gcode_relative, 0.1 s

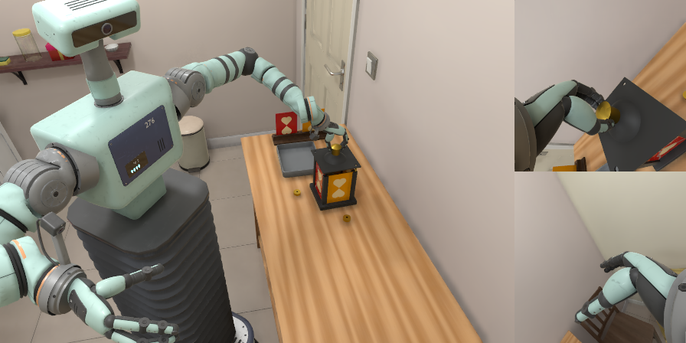R 447 -340 581, 61 74 -27, 77 -63 1, 81, tips 13 -10 103, 18 89 104, 3 90 105. L 385 536 231, -1 12 -99, -78 -62 -7, 23, tips 13 -21 104, 20 -57 105, 5 -56 105. Base. Camera 709 -501 1008, -41 65 -63, 87 49 -6

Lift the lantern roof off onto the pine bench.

T2 G91 G1 X0.3 Y0.3 Z0.3 A0.0 B0.0 C0.0 S8.4
